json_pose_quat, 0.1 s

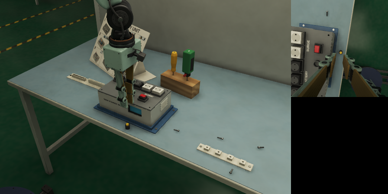R 491 -531 144, 1 0 -100, -100 -1 -1, 26. Base. Camera -196 -1096 759, 68 47 -56, 56 -83 -2
{"arm": {"position": [0.491, -0.531, 0.144], "rotation": [0.003, -0.709, 0.705, -0.003], "gripper": 0.026}, "base": [0.000, 0.000, 0.000]}

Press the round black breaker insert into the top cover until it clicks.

{"arm": {"position": [0.486, -0.529, 0.096], "rotation": [0.000, -0.709, 0.705, 0.001]}}
